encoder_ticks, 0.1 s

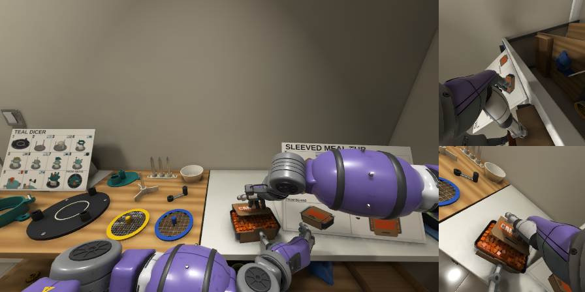R joints 126 44 -100 110 -115 70 -114, 545 -123 952, -10 -1 -99, 99 9 -11, 0, tips 65 96 80, 23 109 123, 5 84 111, -13 78 106. L joints 92 12 -94 110 -12 -58 7, 500 -179 930, 94 -8 -34, 5 100 -7, 96, tips 16 7 123, 21 -106 124, 4 -106 125, -13 -107 122. Torso joints 397. Base. Camera 190 0 1318, 94 0 -34, 0 -100 0
3486,2554,912,3296,741,2841,753,0,65,96,80,23,109,123,5,84,111,-13,78,106,3098,2183,973,3301,1912,1393,2129,96,16,7,123,21,-106,124,4,-106,125,-13,-107,122,397,0,0,2048

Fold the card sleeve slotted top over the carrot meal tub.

3485,2553,912,3295,742,2841,752,0,65,96,80,17,104,124,6,85,111,-13,79,106,3098,2184,973,3300,1913,1395,2129,96,15,7,123,21,-106,124,4,-106,125,-13,-107,122,397,0,0,2048
